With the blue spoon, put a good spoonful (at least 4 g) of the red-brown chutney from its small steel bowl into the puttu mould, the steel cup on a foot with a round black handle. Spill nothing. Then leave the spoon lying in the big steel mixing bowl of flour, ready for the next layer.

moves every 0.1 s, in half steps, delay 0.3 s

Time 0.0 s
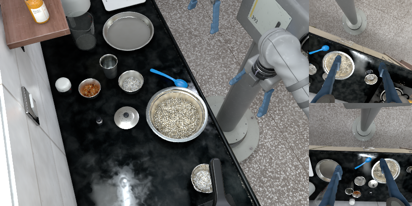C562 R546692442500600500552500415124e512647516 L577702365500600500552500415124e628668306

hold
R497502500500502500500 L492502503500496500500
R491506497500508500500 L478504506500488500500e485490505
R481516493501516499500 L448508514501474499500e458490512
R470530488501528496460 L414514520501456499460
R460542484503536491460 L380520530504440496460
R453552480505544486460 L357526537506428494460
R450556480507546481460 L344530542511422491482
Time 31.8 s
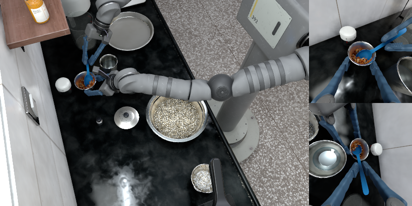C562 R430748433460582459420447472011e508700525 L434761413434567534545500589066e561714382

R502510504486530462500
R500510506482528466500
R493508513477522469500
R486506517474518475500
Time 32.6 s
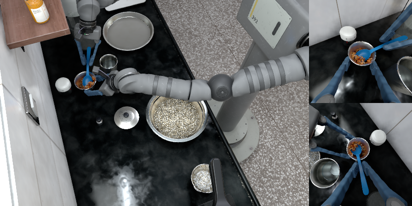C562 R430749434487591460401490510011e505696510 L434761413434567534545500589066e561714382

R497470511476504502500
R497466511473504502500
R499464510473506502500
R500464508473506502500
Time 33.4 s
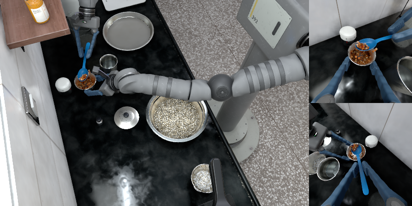C562 R428742438486576437402497518011e508702523 L434761413434567534545500589066e561714382

hold
hold
R500500500497500500500
R500500500
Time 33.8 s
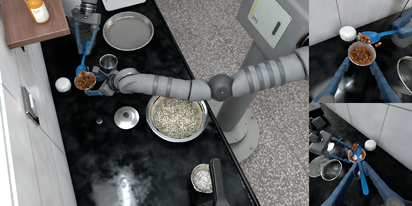C562 R428739438484570431402498520011e510705526 L434761413434567534545500589066e561714382

hold
R500500500500500500500
hold
R497502500507498504500
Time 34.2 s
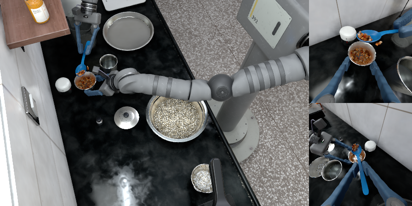C562 R428738438484569429402498521011e510706526 L434761413434567534545500589066e561714382

R496504499512494508500
R493508499520488517500
R490514496529484522500
R489520495535482527500
R488528492537482530500
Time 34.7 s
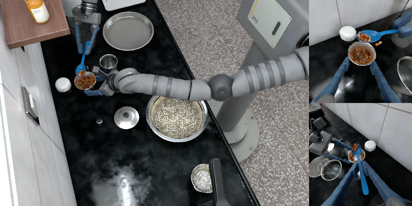C562 R428739438483570431402496520011e510705526 L434761413434567534545500589066e561714382

R490530490539482532500
R490528490539478534500
R483518486546466550500
R477508484550452567500
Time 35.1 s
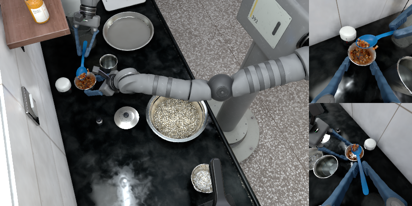C562 R426742437478579443403479507011e508701522 L434761413434567534545500589066e561714382

R475500479548446574500
R481500482541446567500
R491502483528454555500
R502504486518462539500
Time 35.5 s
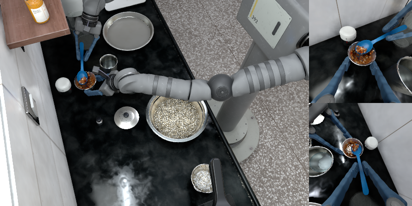C562 R423745435465583457413454482011e507699520 L434761413434567534545500589066e561714382

R512504487508474527500
R521502487503482517500
R531502485500494506500
R536502485500504494500
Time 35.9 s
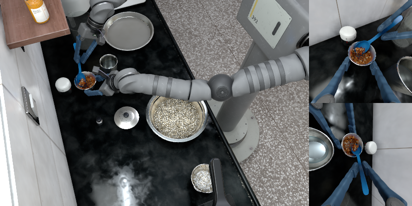C562 R422745433452578460435438456011e508699522 L434761413434567534545500589066e561714382

R535504489498516484500
R530504492497526475500
R518508495496538463500
R506508500495548451500
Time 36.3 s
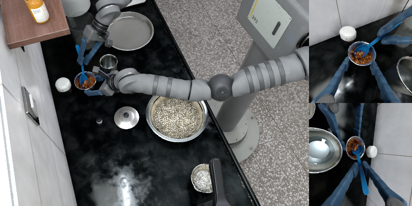C562 R426745431450576458442435452011e508701525 L434761413434567534545500589066e561714382

R499512501492556442500
R499512504487560435500
R500512506482556438500
R502512510476550441500
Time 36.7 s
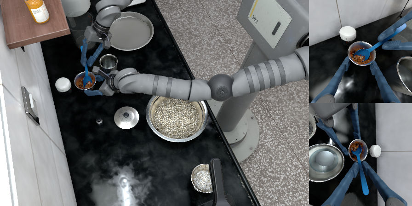C562 R429746430456583464424445464011e507699520 L434761413434567534545500589066e561714382

R499512518471540450500
R498510528465530456500
R495504528467520471500
R496494524470512485500
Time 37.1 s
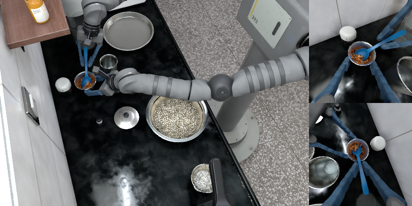C562 R429748431476591467404472494011e505696510 L434761413434567534545500589066e561714382

R495484517474508495500
R498476514476506499500e509526542
R497472511475506501500
R499468513475506501500
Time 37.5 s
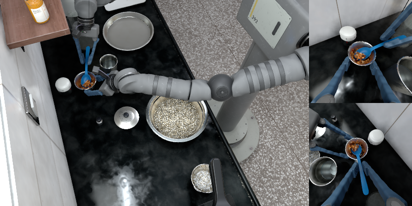C562 R428749435488588454401492511011e506698511 L434761413434567534545500589066e561714382

R499466510473506502500
R499464510473506502500
R502468507475504503500
R500474506477504503500
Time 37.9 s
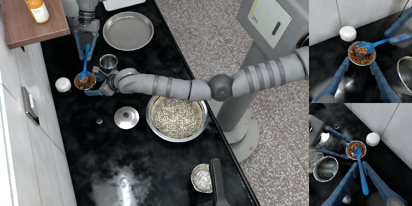C562 R428745437486582444401494515011e507702518 L434761413434567534545500589066e561714382

R502482504482502502500
R500488503487502502500
hold
hold
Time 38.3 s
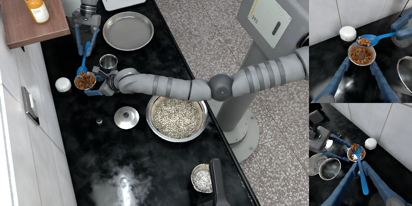C562 R428740438484573434402495519011e509705524 L434761413434567534545500589066e561714382

hold
hold
hold
hold
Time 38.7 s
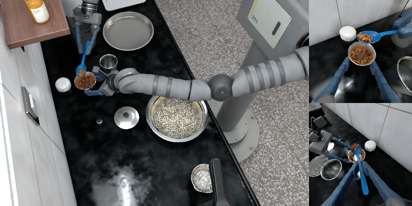C562 R428739439483569430402495520011e510707526 L434761413434567534545500589066e561714382

L508494494
R500498500 L521488490
R504496496 L543474475
R508490491 L566460466500502500500
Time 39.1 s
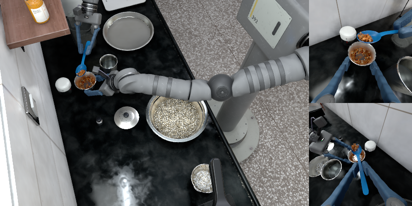C562 R428739439483569430402495520011e510707526 L434761413434567534545500589066e561714382

R519484483 L592444453500504497500
R530478471 L616434442498508496500
R547472456500498500500 L631430435497508492500
R561470442499494499500 L641430430495508487500
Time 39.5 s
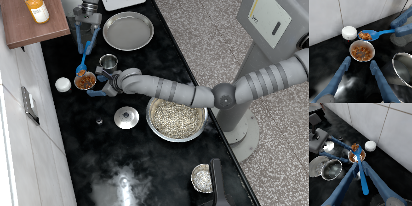C562 R429738438483569430402495520011e510707527 L441757410434567533545500589066e567720368

R576468426499492499500 L644434427493508485500e572484375
R589472416500490500500 L645436426491508483500
R600474404500488500500 L647442424491506483500
R605478399500488500500 L648444423491504483500
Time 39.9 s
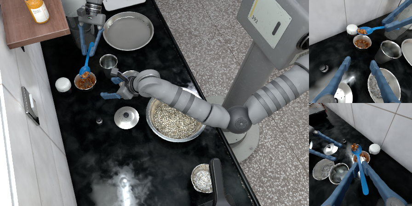C562 R436734431483569430402495519011e511707528 L460746400437570534548500588066e578722347

R607482397500488500500e496514463 L650448422494504483500
R607486397499486501500 L650450422494504483500
R608490396499486501500 L651454420493504485500
R607492397499486501500 L651456420493502485500
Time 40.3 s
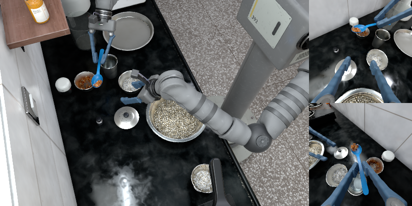C562 R451730417487569429401495513011e510708524 L483737388443576532550501587066e591717330

R606494394500486500500 L651458420494502486500e611460427
R606496394500486500500 L651462420494502486500
R606500394500488500500 L652466419494502489500
R605500396499488501500 L652468419494502489500
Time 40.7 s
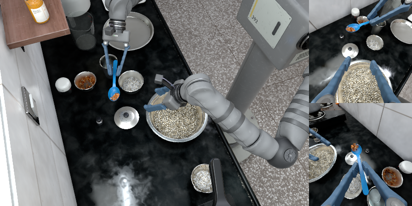C562 R465728403491569428400494507011e510710519 L503731378449580530550500586066e602712320

R608502396499488501500 L652470419496500490500
R608504396499488501500e505512416 L652472419496500490500
R608506396499488501500e509512412 L654476420497500492500
R607508397499490501500e513512408 L655478419497502492500
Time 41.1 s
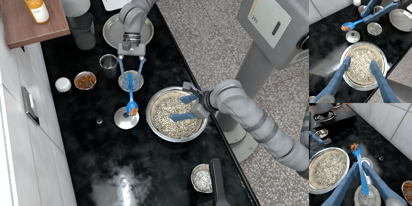C562 R481728387496569428400494500011e509711509 L526725365453584527551500586066e622706310

R607510397499490501500e516510408 L655482419
R607512397500490503500e520508403 L652484419497502494500
R607512397501490501500 L651486420
R607514397501492501500 L644488425498500496500
